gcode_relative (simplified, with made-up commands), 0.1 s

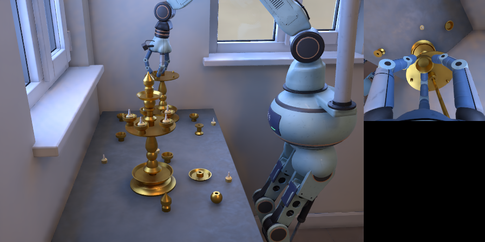R 551 -155 240, 16 -4 -99, 26 -96 8, 37, tips 0 -27 146, 22 13 146, -23 13 146. Base. Camera 525 1345 648, -5 -92 -39, -100 5 -1

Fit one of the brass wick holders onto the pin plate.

G91 G1 X0.2 Y0.0 Z-0.8 A0.0 B0.0 C0.0 S22.3
